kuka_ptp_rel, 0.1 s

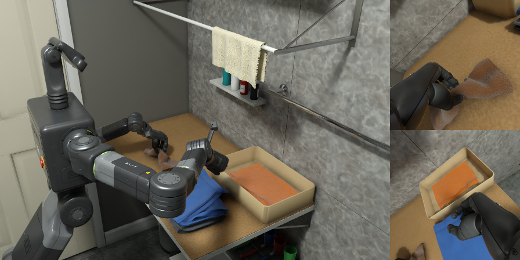R joints 93 71 -100 119 -113 40 -57, 487 -205 1032, 23 83 -51, 73 -49 -47, 6, tips 15 32 125, 15 61 125, 7 44 75, -10 41 66, -21 39 60. L joints 14 30 -19 115 15 -78 29, 462 229 848, 5 0 -100, -100 0 -5, 11, tips 15 -30 125, 21 -57 126, 4 -56 127, -13 -49 122, -28 -49 109. Torso joints 329. Base. Camera -187 -1241 1806, 44 77 -46, 87 -50 -1

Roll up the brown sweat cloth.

L: PTP_REL {A1 -0.40, A2 -0.11, A3 -0.12, A4 -0.47, A5 -0.33, A6 0.78, A7 0.01}
L: GRIP(0.1)
